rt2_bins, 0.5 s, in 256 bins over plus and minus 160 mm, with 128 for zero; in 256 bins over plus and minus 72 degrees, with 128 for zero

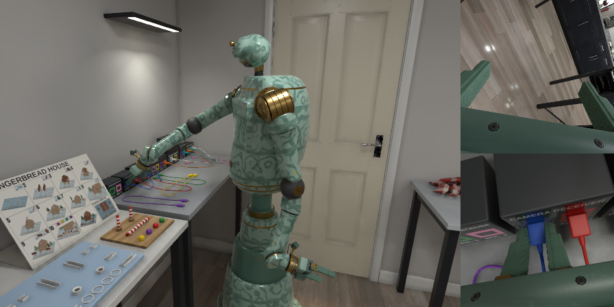R 621 -270 912, 57 -30 -77, -46 -89 0, 20. L -166 321 691, -90 31 -32, -2 69 72, 110. Base. Camera 375 1180 1437, -18 -95 -26, -98 19 1

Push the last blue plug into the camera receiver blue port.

0 128 129 128 128 128 127 181 128 128 128 128 128 128 0 128 128 128
